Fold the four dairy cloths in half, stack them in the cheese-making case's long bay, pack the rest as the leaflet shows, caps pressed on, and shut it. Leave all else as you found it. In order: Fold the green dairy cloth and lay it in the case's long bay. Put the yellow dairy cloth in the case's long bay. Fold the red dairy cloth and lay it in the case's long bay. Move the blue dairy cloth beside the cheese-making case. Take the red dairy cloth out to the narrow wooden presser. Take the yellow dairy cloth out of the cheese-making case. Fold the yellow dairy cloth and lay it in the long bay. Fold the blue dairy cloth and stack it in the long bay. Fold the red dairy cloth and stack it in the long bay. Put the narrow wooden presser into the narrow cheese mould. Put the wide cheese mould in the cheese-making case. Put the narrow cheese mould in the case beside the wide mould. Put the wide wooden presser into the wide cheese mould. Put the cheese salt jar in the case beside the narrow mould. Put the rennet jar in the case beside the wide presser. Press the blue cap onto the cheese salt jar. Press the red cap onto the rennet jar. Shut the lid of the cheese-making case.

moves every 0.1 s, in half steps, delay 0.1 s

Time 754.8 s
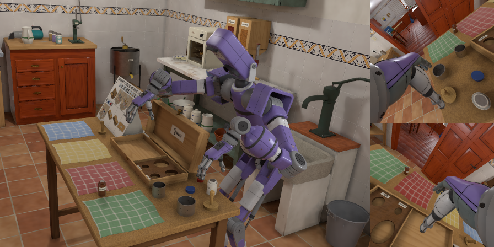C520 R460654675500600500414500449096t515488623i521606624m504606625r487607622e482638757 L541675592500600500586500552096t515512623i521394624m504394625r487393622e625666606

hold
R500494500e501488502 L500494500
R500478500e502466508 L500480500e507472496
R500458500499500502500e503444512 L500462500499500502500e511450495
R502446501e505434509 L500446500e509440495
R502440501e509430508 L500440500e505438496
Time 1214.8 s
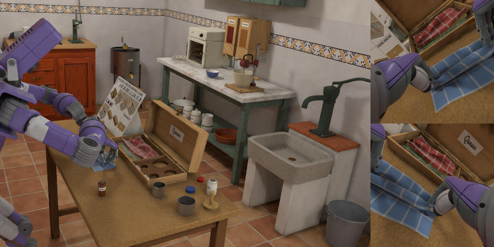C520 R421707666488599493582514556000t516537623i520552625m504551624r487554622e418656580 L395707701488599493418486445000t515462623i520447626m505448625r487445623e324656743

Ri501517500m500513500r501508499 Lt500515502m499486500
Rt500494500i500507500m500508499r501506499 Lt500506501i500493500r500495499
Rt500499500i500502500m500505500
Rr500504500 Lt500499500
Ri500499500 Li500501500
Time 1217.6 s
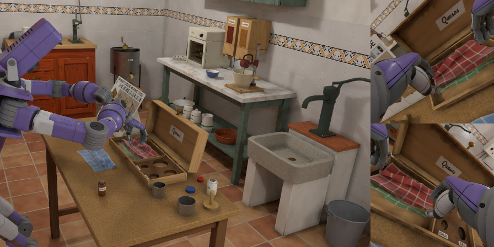C520 R454688686499600500587501549031t515524624i521570625m504570625r488570621e422646598 L432688723499600500413499451031t515476624i521430626m504430625r487429621e339644740

R528500517 L528500517
R513500509 L513502509
L505500503
hold
hold
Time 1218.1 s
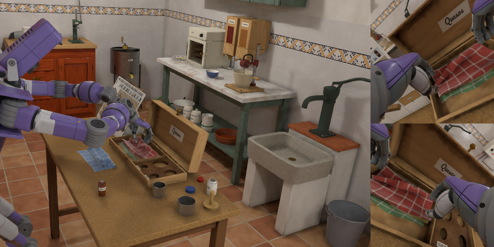C520 R459688689500600500587500550031t515524624i521570625m504570625r488570621e422645603 L437688726500600500413500451031t515476624i521430626m504430625r487429621e343644738

R499508496 L498508499
R498518494 L497516497
R496528493 L496526495
R496532493 L495534491
R495536491500498500500 L493538492500498500500
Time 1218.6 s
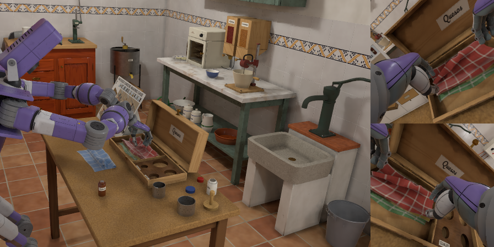C520 R459692688500600500587500549031t515524624i521570625m504570625r488570621e422647601 L436692725500600500413500450031t515476624i521430626m504430625r487429621e343646737

R493538492 L493538492
R493540492500498500500 L493540492
R496538493 L496538493e497512497
R499534496 L497536497
R499528498 L500530500
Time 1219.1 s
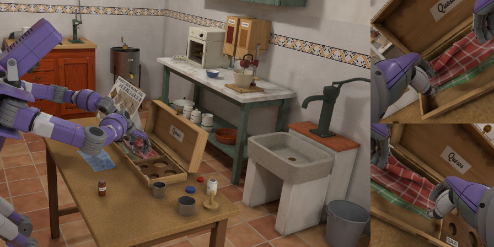C520 R457702686500600500586500551031t515524624i521570625m504570625r488570621e420652599 L435702723500600500414500450031t515476624i521430626m504430625r487429621e342651736

R500520500 L500524500
R500512500 L500516500
R500506500 L500508500
hold
hold
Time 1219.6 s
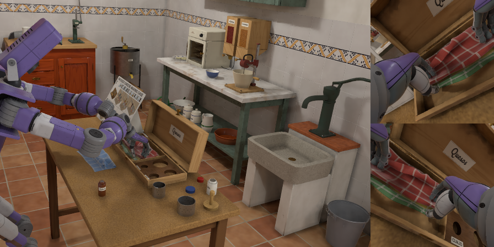C520 R457706686500600500586500551031t515524624i521570625m504570625r488570621e419654599 L435707723500600500414500450031t515476624i521430626m504430625r487429621e341653736

hold
Rt500505500i500495500m500495500r500496500 Lt500495500i500506500m500504500r500504500
hold
Ri500495500r500496500 Lt500495500i500506500m500504500r500504500
Rt500504500i500494500m500495500r500496500 Lt500495500i500506500m500504500r500504500
Rt500504500i500495500m500495500r500496500 Lt500496500i500506500m500504500r500504500
Rt500504500i500494500m500495500r500496500 Lt500496500i500506500m500504500r500504500
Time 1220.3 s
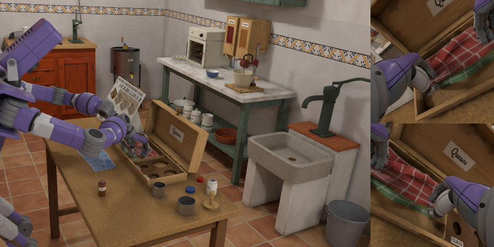C520 R457706686500600500586500551020t515529624i521564626m504565625r488566621e419654599 L435707723500600500414500450020t515471624i521437626m504434625r487434621e341653736

Rt500504500i500494500m500495500r500496500 Lt500496500i500506500m500505500r500504500
Rt500504500i500494500m500495500r500496500 Lt500495500i500506500m500505500r500504500
Rt500504500i500494500m500495500r500496500 Lt500495500i500507499m500505500r500504500
Rt500504500i500494500m500495500r500496500 Lt500495500i500507499m500505500r500504500
Rt500504500i500494499m500495500r500496500 Lt500495500i500506499m500505500r500504500
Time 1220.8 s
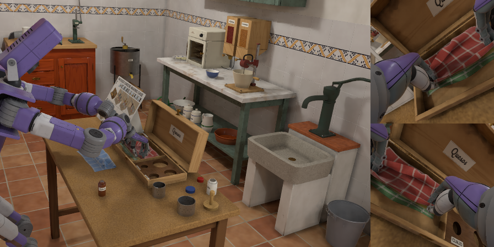C520 R457706686500600500586500551006t515535624i521555626m504557625r488559621e419654599 L435707723500600500414500450005t515464625i521447626m504441625r487440621e341653736

Rt500504500i500493498m500495500r500496500 Lt500494500i500505499m500505500r500504500
Rt500505500m500495500r500496500 Lt500492500m500506500r500505500
Rt500507500m500494500r500495500 Lt500495499m500506500r500505500
Rt500508498m500497499r500494500 Lt500496498i499503499m500506499r500505500
Rt502522492i498488495m500493496r500494500 Lt500487496i499507498m501502499r500506500
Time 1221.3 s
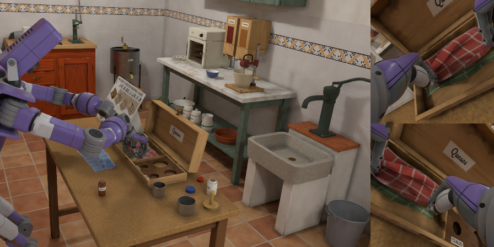C520 R457706686500600500586500551000t515536626i522551626m504551627r488553621e419654599 L435707723500600500414500450000t515463627i522449626m504448626r487447622e341653736

Rt504533484i497481491m501490493 Lt502474491i498513495m501504497
Rt504536482i497478490m501489494 Lt504463484i498519491m501507495
Lt504461482i497522490m501509495
hold
hold
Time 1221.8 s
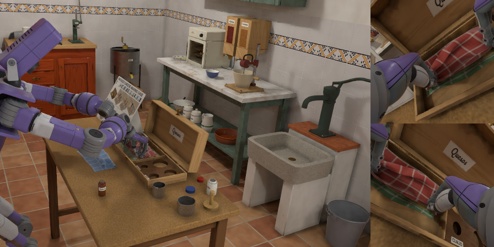C520 R457706686500600500586500551000t516539625i522549625m505549625r488547622e419654599 L435707723500600500414500450000t515460626i521448626m504450625r487452622e341653736

hold
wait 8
R502496499 L501496502
R502492501e504488501 L502490501
R502484501 L502482501
R504478501 L504476501
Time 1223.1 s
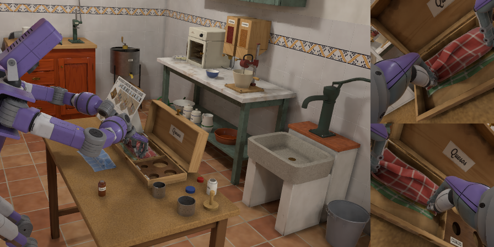C520 R458705686500600500586500551000t515539625i521549625m505549625r488547621e420654599 L435706724500600500414500450000t515460626i522449626m505449626r487452622e342653736

R505474503 L503474503
R505474503 L505476503
R503476503 L505476503
R503476503 L505476503
R503482503 L502482501
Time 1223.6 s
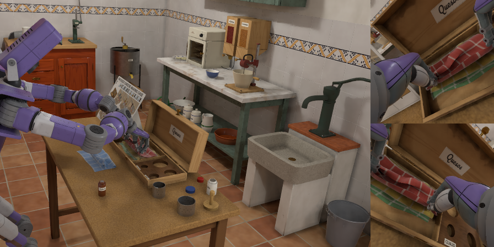C520 R459699686500600500586500551000t515539625i521550625m505549625r488547621e421650599 L436700724500600500414500450000t515460626i522449626m505449626r487453622e342650736

R502490501 L501490502
L501494502
R500498500
L500500500
hold
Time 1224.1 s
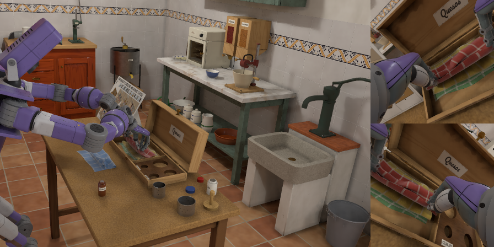C520 R459696687500600500586500551000t515539625i521550625m505549625r488547621e421649600 L436697725500600500414500450000t515460626i522449626m505449626r487453622e343649736

hold
hold
hold
hold
hold
R505488503 L504488501
